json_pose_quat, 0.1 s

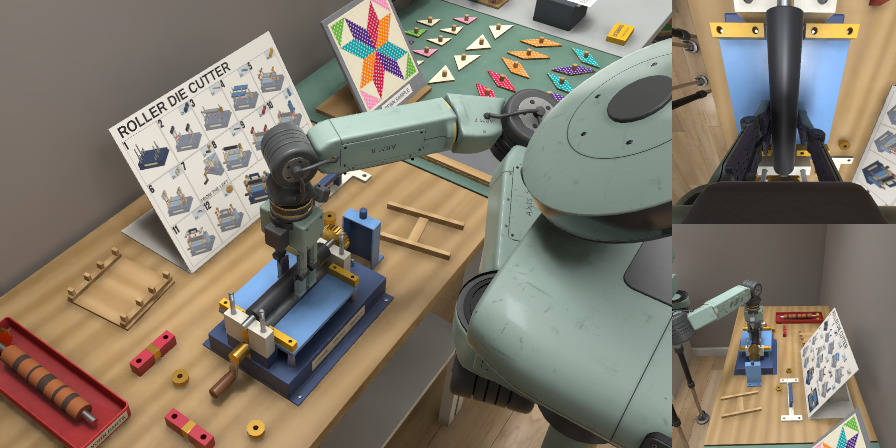R 591 -31 129, 0 0 -100, 100 0 0, 31. Base. Camera 59 607 1022, 42 -60 -68, -81 -58 1
{"arm": {"position": [0.591, -0.031, 0.129], "rotation": [0.000, -0.708, -0.706, -0.002], "gripper": 0.031}, "base": [0.000, 0.000, 0.000]}

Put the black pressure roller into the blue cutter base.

{"arm": {"position": [0.590, -0.032, 0.130], "gripper": 0.071}}
